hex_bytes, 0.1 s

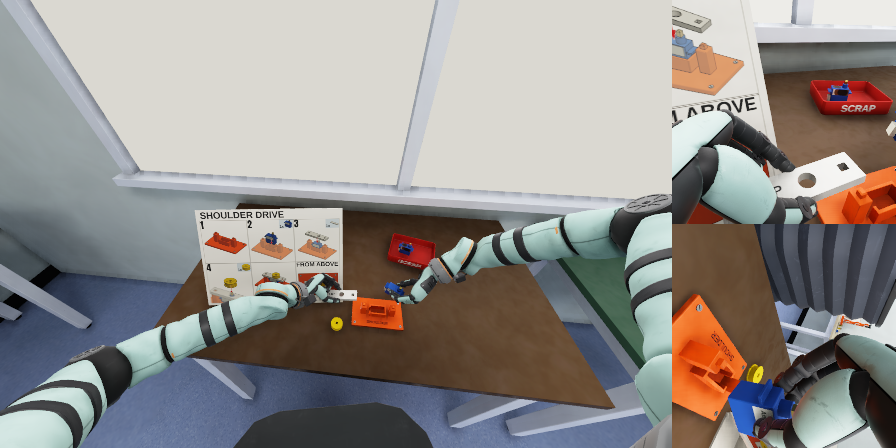R 169 564 339, -61 67 43, -51 8 -86, 15, tips 13 24 104, 18 51 105, 3 52 105. L 4 583 340, 74 67 -8, -11 0 -99, 13, tips 14 -21 104, 14 -56 106, 6 -38 53. Base. Camera 676, 0 68 74, 100 0 0

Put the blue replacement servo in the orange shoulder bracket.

7DB84081F7767EF745FE5800800800800800800800800800800800800800800800FFF800800800800800800800800800800800800
